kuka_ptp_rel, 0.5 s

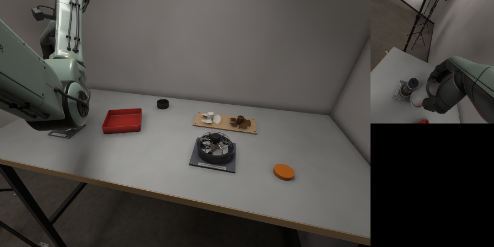R joints -64 36 100 30 -109 -36, 243 580 1112, 0 -1 -100, -44 90 -1, 44, tips 19 22 149, 31 84 150, 8 85 150, -13 51 67. Torso joints 722. Base. Camera 213 -198 1312, 49 68 -54, 82 -58 1

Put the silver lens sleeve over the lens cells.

PTP_REL {A1 -3.29, A2 6.04, A3 -13.02, A4 1.30, A5 4.00, A6 -6.74}
GRIP(28.9)
